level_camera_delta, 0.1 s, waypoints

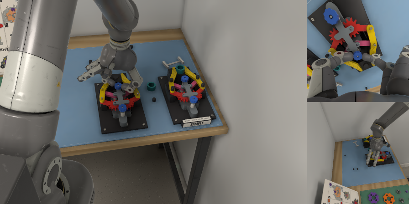R -78 796 855, -5 100 1, -94 -5 34, 22, tips 0 -24 158, 30 124 158, 0 21 160, -30 125 157. Base. Camera 1658, 4 71 70, 100 -5 0

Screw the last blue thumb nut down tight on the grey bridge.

R500501500500496500484t500501499i500500500m500496498r500498502 B499500500
